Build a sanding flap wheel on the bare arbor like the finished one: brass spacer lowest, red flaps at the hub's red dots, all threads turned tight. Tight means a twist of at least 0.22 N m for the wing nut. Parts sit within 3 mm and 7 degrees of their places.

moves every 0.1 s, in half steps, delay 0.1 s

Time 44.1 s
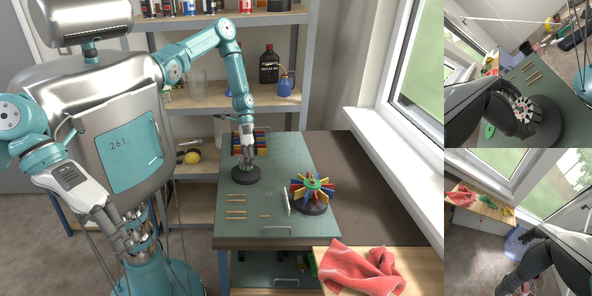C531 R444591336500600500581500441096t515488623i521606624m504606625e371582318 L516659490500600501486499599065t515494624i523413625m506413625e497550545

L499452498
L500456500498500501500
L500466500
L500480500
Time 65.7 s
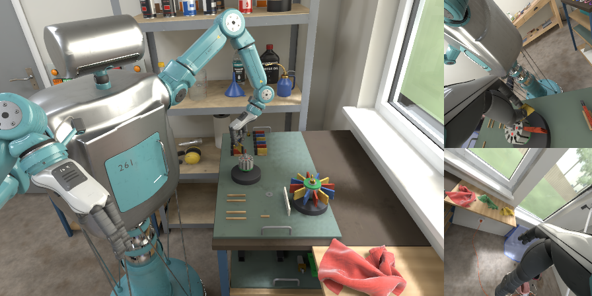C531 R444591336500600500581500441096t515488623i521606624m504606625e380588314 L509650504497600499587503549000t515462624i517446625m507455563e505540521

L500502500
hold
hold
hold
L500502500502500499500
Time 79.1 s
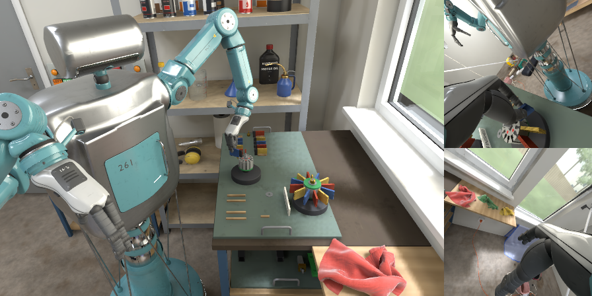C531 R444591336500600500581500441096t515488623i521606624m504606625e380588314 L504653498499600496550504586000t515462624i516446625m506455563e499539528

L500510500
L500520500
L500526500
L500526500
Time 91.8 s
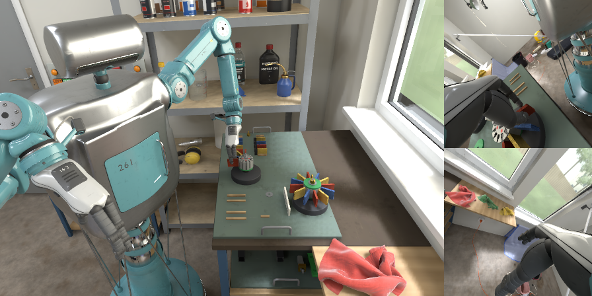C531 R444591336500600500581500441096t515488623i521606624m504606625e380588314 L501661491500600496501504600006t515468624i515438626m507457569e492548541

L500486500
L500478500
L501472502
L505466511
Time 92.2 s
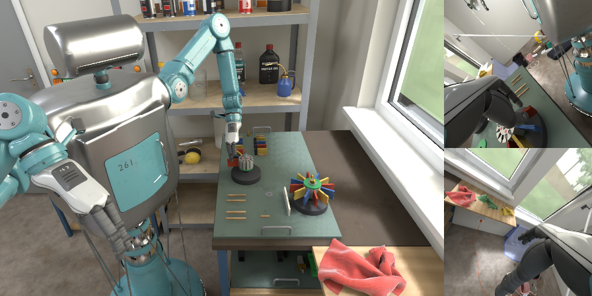C531 R444591336500600500581500441096t515488623i521606624m504606625e380588314 L502657491500600496501504600006t515469624i515438626m507457574e491545539

L514468524
L528482548
L540498569503502501500
L550512587
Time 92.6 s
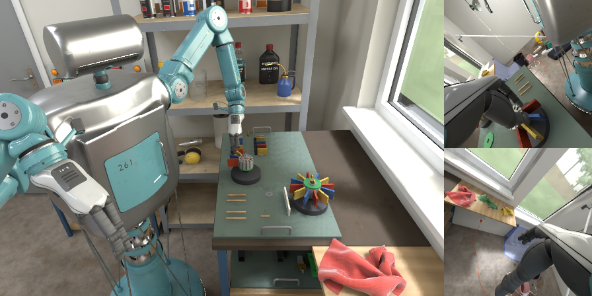C531 R444591336500600500581500441096t515488623i521606624m504606625e380588314 L506652498500600496501504600006t515469624i515438626m507456574e490538535

L557520597
L560526602502502499500
L560526602
L560526602503502501500
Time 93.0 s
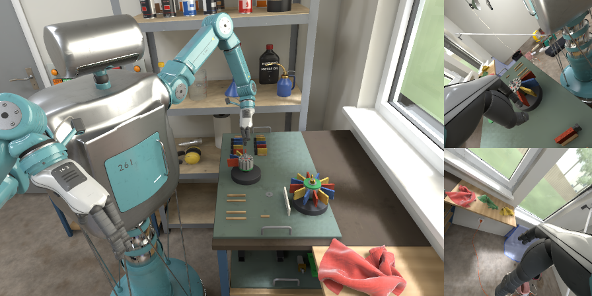C531 R444591336500600500581500441096t515488623i521606624m504606625e380588314 L519656519500600497503503600006t515469624i515438626m507456574e494543536

L560526602
L560526602504502499500
L558524599
L554524586503502498500
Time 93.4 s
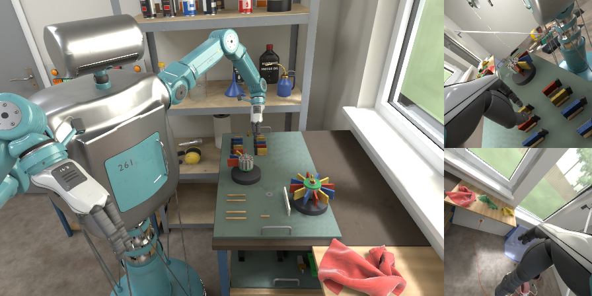C531 R444591336500600500581500441096t515488623i521606624m504606625e380588314 L531662541499600499505501600006t515469624i515438626m507456574e499558541

L544526572
L528528548
L516526528
L508516512
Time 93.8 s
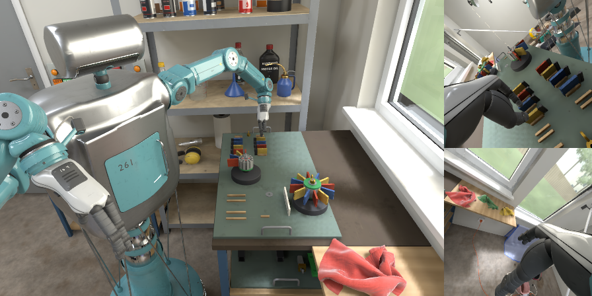C531 R444591336500600500581500441096t515488623i521606624m504606625e380588314 L539667554500600499505501600006t515469624i515438626m507456574e500576545

L505508504
hold
hold
hold
L500510500
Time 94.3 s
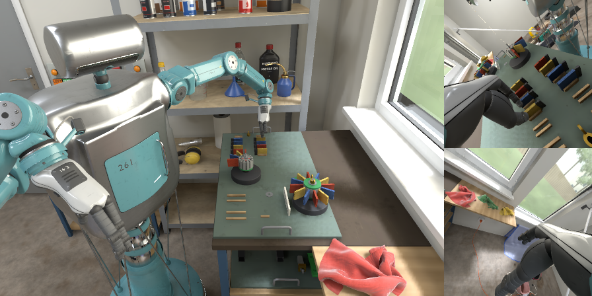C531 R444591336500600500581500441096t515488623i521606624m504606625e380588314 L540669555500600500505500600006t515469624i515438626m507456574e500581545

L500522500502500499500
L500528500
L500526500t500497500i500504500
L500516500t500495500i501506500
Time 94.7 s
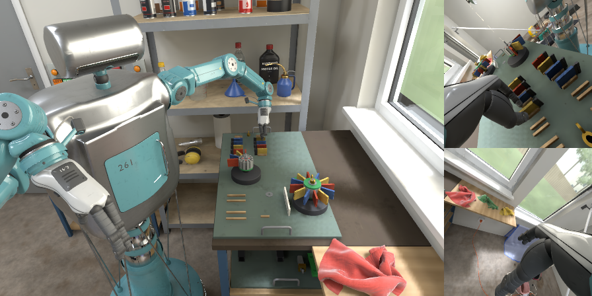C531 R444591336500600500581500441096t515488623i521606624m504606625e380588314 L540673555501600500505500600006t515469624i515438626m507456574e499584546

Lt500495500i501506500
Lt500495500i501507500
Lt500495500i501506499
Lt500499500i500503499
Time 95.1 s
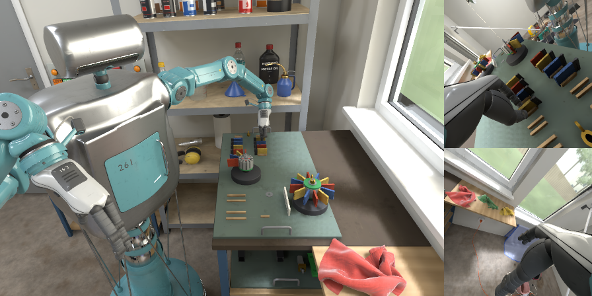C531 R444591336500600500581500441096t515488623i521606624m504606625e380588314 L540675555501600500505500600000t515464625i516444626m507456574e499586546

Lt501495498i501506498
Lt501491496i502509496m500500497
Lt501489496i502511496
L500496500m500500497
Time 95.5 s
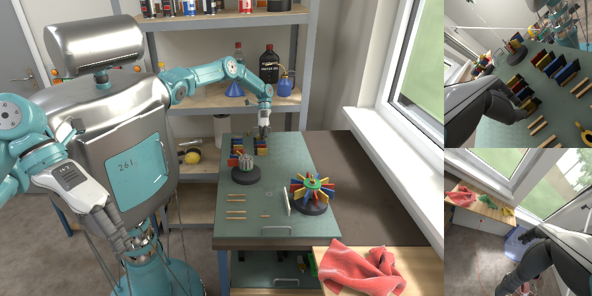C531 R444591336500600500581500441096t515488623i521606624m504606625e380588314 L540675555501600500505500600000t515463624i517446626m507456573e499586546

L500490500i501511496m500500497
L500482500m500500497
L500474500m500500497
L497458492
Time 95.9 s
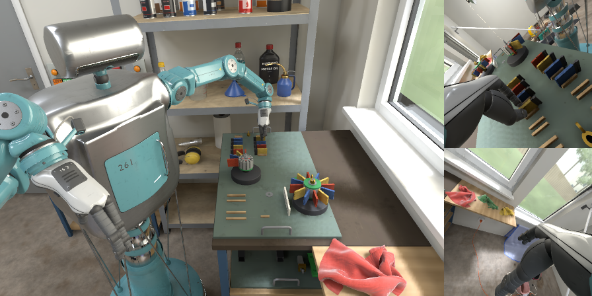C531 R444591336500600500581500441096t515488623i521606624m504606625e380588314 L540673555501600500505500600000t515462624i516446626m507456569e499584546

L496444481500496500500m500500497
L493438454498486501500
L488438429498480501500m500500497
L483446408498474501500
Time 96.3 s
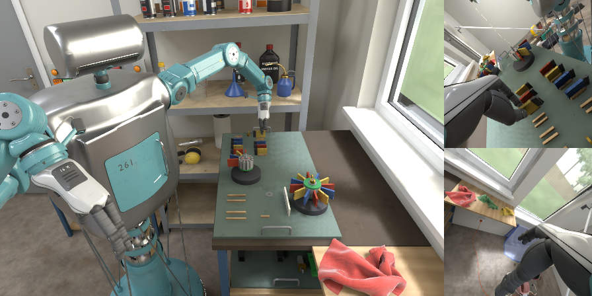C531 R444591336500600500581500441096t515488623i521606624m504606625e380588314 L539662550501600500501500600000t515462624i516446626m507456565e501568543

L480458393497470499500e485402464
L477470385496468501500m500499499
L477478385496468501500
L479480384496470501500
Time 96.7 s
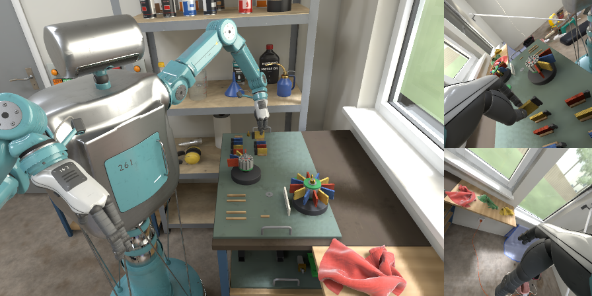C531 R444591336500600500581500441096t515488623i521606624m504606625e380588314 L535652528501600500479500598000t515462624i516446626m507456563e497547536

L479482388497470499500
L481488404497474499500
L483494422497478499500
L489506449497486499500
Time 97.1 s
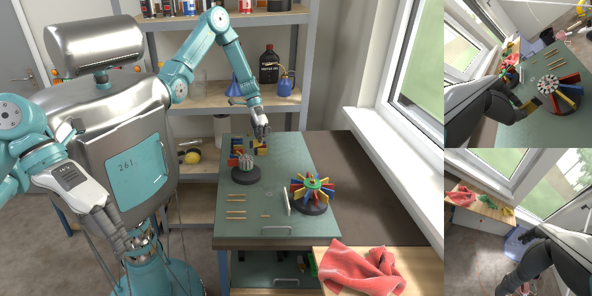C531 R444591336500600500581500441096t515488623i521606624m504606625e380588314 L530649505502600499458502591000t515462624i516446626m507455563e490538535

L495514472498492501500
L498514487
hold
hold
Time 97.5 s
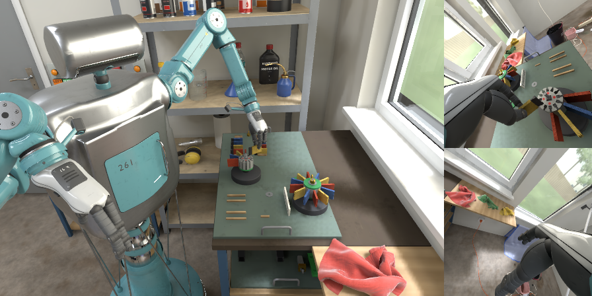C531 R444591336500600500581500441096t515488623i521606624m504606625e380588314 L529651497501600498451502587000t515462624i516446626m507455563e489541539

L500500500
hold
hold
L503502501499502498500
L504504499
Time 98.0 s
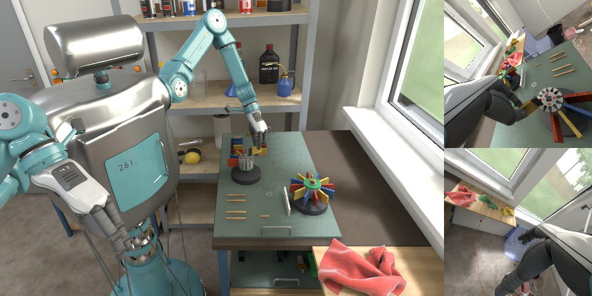C531 R444591336500600500581500441096t515488623i521606624m504606625e380588314 L529651497502600498452503587000t515462624i516446626m507455563e489542539

L503504498
L502504499
L502504499
L500504500
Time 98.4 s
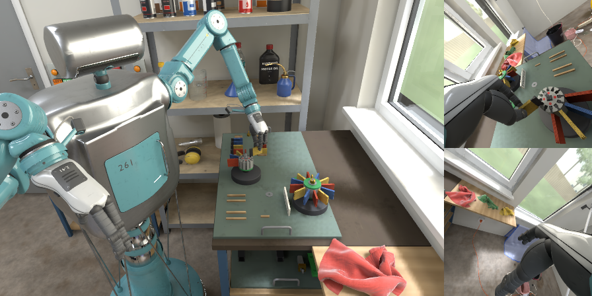C531 R444591336500600500581500441096t515488623i521606624m504606625e380588314 L529652497502600497452503588000t515462624i516446626m507455563e489543540

L499502503
L499502503
L499502503
L499502503
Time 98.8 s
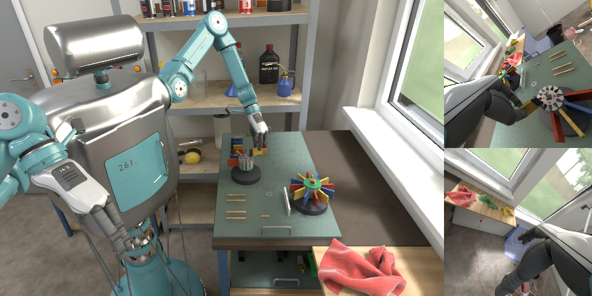C531 R444591336500600500581500441096t515488623i521606624m504606625e380588314 L529652497502600497452503588000t515462624i516446626m507455563e489543540

hold
L499502498
hold
L501504497
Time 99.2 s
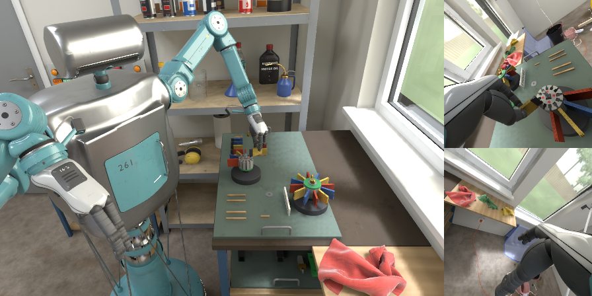C531 R444591336500600500581500441096t515488623i521606624m504606625e380588314 L529653497502600497452503588000t515462624i516446626m507455563e489544540

hold
hold
hold
hold
hold
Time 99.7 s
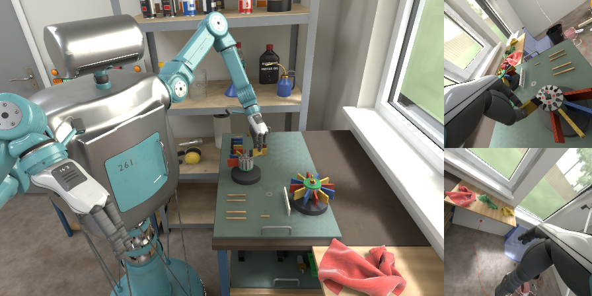C531 R444591336500600500581500441096t515488623i521606624m504606625e380588314 L529653497502600497452503588000t515462624i516446626m507455563e490544540

L498510501502500499500
L498520501501498497500
L500526500501498497500
L500526500
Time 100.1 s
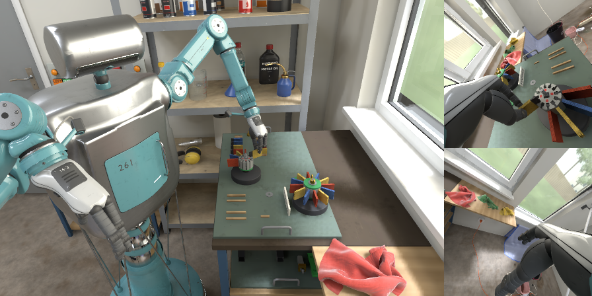C531 R444591336500600500581500441096t515488623i521606624m504606625e380588314 L529656497503600498452504587000t515462624i516446626m507455563e489547543

L500524500
L500520500t501492498i501508497
L500512500t500497499i500503499
L500504500t500501500i500499500
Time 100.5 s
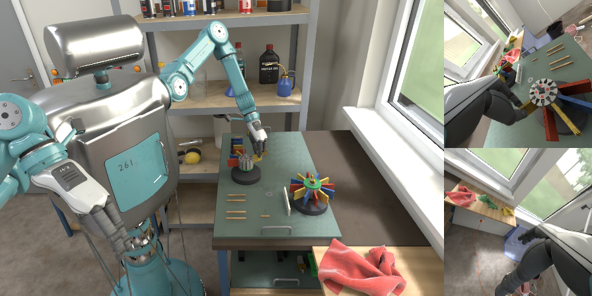C531 R444591336500600500581500441096t515488623i521606624m504606625e380588314 L529661497503600498451503587000t515463624i516446626m507455563e490553546

Lt500501500i500499500
Lt500502500i500498500
Lt500502500i499498500
Lt500505500i499494500m500500502
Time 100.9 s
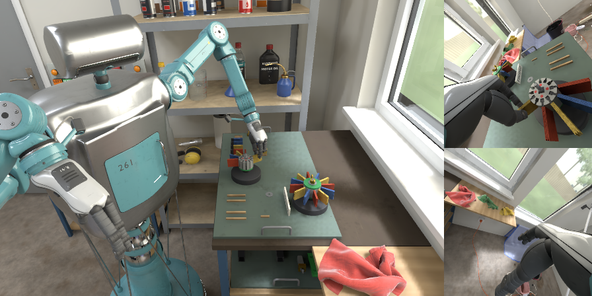C531 R444591336500600500581500441096t515488623i521606624m504606625e380588314 L529661497504600498451503587000t515465624i516444626m507455563e490554546

Lt500504500m500500504
Lt500502500m500501504
Lm500502505
Lm500500504
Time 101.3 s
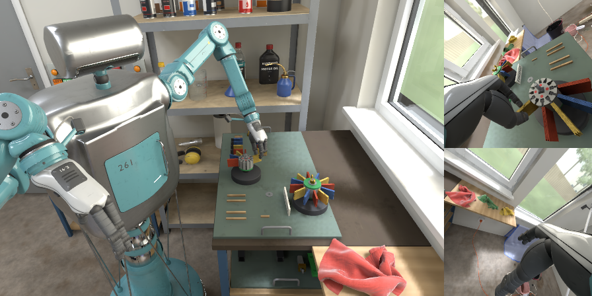C531 R444591336500600500581500441096t515488623i521606624m504606625e380588314 L529661497504600498451503587006t515468624i515439626m507456567e490554546

L500494500m499500502
L500486500m499500502
L500476500m500500502
L500468500m500500502
